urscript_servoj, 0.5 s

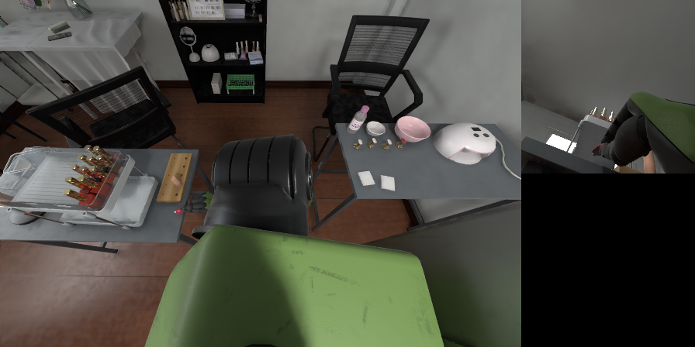R joints -18 15 65 84 24, 359 -222 773, 94 34 4, -1 -9 100, 0, tips 15 40 124, 17 52 125, 6 45 63, -11 43 55. Torso joints 649. Base. Head -82 60. Camera 59 -66 1387, 7 -49 -87, -99 -14 0
servoj([-0.3229, 0.2590, 1.1421, 1.4683, 0.4180])
rq_move(255)
set_thumb([0.015, 0.040, 0.124])
set_index([0.017, 0.052, 0.125])
set_middle([0.006, 0.045, 0.063])
set_ring([-0.011, 0.043, 0.055])
set_torso([0.649])
set_base([0.000, 0.000, 0.0000])
set_head([-1.4272, 1.0558])

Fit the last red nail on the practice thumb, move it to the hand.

servoj([-0.3260, 0.2615, 1.1862, 1.4350, 0.4177])
set_thumb([0.017, 0.053, 0.119])
set_index([0.019, 0.039, 0.120])
set_base([0.000, 0.000, -0.0004])
set_head([-1.4245, 1.0554])
